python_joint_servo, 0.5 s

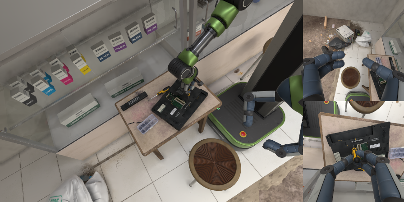R joints -7 12 55 -2 -104 -5, 432 -175 810, 4 4 -100, 98 21 5, 0, tips 0 -7 144, 12 14 146, -12 6 146. L joints 10 -2 132 47 -87 79, 558 202 1234, 76 0 -64, 1 -100 1, 38, tips 0 28 129, 12 -27 130, -12 -27 130. Torso joints 822. Camera 734 207 1608, -10 -48 -87, -84 51 -18
right.servo_j([-0.123, 0.205, 0.964, -0.028, -1.818, -0.093])
right.gripper.move(0.000)
right.move_thumb(0.000, -0.007, 0.144)
right.move_index(0.012, 0.014, 0.146)
right.move_middle(-0.012, 0.006, 0.146)
left.servo_j([0.167, -0.044, 2.310, 0.821, -1.519, 1.370])
left.gripper.move(0.038)
left.move_thumb(0.000, 0.028, 0.129)
left.move_index(0.012, -0.027, 0.130)
left.move_middle(-0.012, -0.027, 0.130)
torso.move(0.822)

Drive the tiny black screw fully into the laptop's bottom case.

right.servo_j([0.024, 0.083, 1.113, 0.570, -1.553, 0.902])
right.move_thumb(0.000, 0.001, 0.140)
right.move_index(0.012, 0.002, 0.142)
right.move_middle(-0.012, 0.004, 0.145)
left.servo_j([0.166, -0.043, 2.310, 0.821, -1.520, 1.371])
left.gripper.move(0.037)
left.move_thumb(0.000, 0.028, 0.130)
